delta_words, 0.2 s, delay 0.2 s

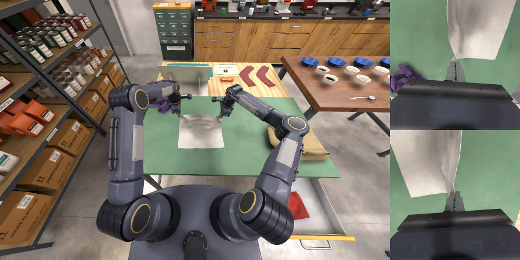R 172 666 576, -15 98 10, 1 -10 99, 2. L -104 654 577, 9 100 1, 0 1 -100, 2. Base. Head 0 55. Camera 1590, 0 82 57, 100 0 0

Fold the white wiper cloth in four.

R right 2 down 1 near 32 tipaway 2 close 2 L up 2 near 32 tipaway 3 close 2 B500500500
